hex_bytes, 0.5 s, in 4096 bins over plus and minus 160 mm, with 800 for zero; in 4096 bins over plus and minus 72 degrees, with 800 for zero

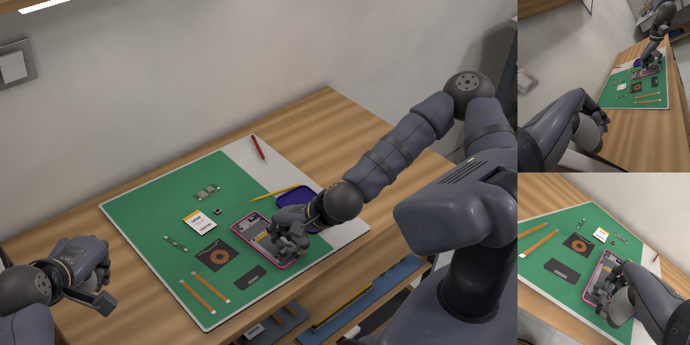R 78 975 861, -6 99 -8, -69 2 72, 2, tips 17 34 106, 19 58 108, 6 44 65, -10 42 57, -22 41 52. L -233 796 634, 8 96 28, -23 29 -93, 0, tips 21 -44 80, 17 -48 125, 6 -44 74, -10 -40 66, -22 -39 60. Base. Camera 1796, 2 66 75, 100 -2 0

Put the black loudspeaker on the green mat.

A078E3796800800800FFF800800800800800800800800800800800800800800800800800800800800800FFF800800800800800800800800800800800800800800800800800800
